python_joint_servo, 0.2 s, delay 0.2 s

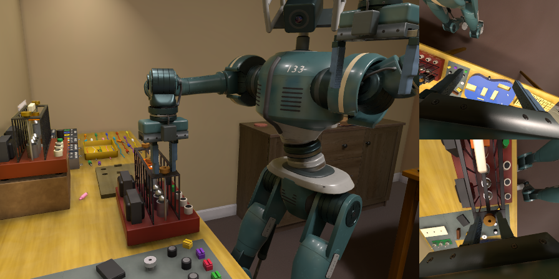R joints 84 16 -79 88 -96 98 166, 470 -24 184, 0 0 -100, -100 9 0, 33. L joints 23 126 11 123 -42 99 -148, 252 332 408, 0 0 -100, 0 100 0, 110. Torso joints 419. Base. Camera 767 612 437, -54 -80 -25, -83 56 2
right.servo_j([1.462, 0.287, -1.386, 1.532, -1.679, 1.716, 2.892])
right.gripper.move(0.033)
left.servo_j([0.402, 2.198, 0.187, 2.139, -0.731, 1.719, -2.577])
left.gripper.move(0.110)
torso.move(0.419)
base.move(0.000, 0.000, 0.000)

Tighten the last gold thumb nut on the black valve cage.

right.servo_j([1.477, 0.288, -1.407, 1.529, -1.663, 1.703, 2.220])
